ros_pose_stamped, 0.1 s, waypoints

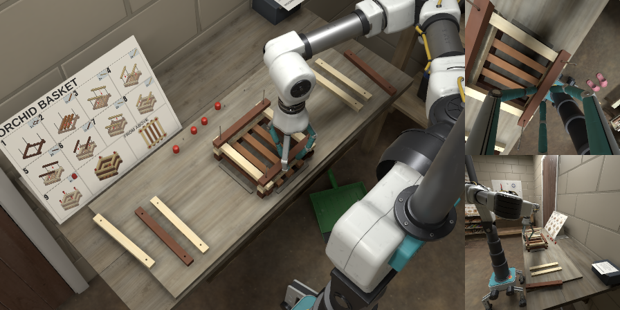R 335 -157 99, -8 2 -100, -100 -1 8, 33, tips 0 -20 198, 20 13 200, -21 13 201. Base. Camera -75 430 1264, 38 -36 -85, -70 -71 -1
pose: {position: {x: 0.3345, y: -0.1570, z: 0.0994}, orientation: {x: 0.709, y: -0.704, z: -0.038, w: 0.020}}
gripper: {position: 0.0327}
thumb: {thumb_x: 0.0000, thumb_y: -0.0200, thumb_z: 0.1984}
index: {index_x: 0.0203, index_y: 0.0129, index_z: 0.1996}
middle: {middle_x: -0.0205, middle_y: 0.0128, middle_z: 0.2006}
base: {forward: 0.0000, left: 0.0000, turn_left: 0.000}

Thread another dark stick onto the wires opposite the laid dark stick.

pose: {position: {x: 0.3341, y: -0.1546, z: 0.1228}, orientation: {x: 0.709, y: -0.704, z: -0.036, w: 0.020}}
gripper: {position: 0.0433}
thumb: {thumb_x: 0.0000, thumb_y: -0.0272, thumb_z: 0.1994}
index: {index_x: 0.0241, index_y: 0.0148, index_z: 0.1995}
middle: {middle_x: -0.0252, middle_y: 0.0151, middle_z: 0.2006}
base: {forward: 0.0000, left: 0.0002, turn_left: 0.000}
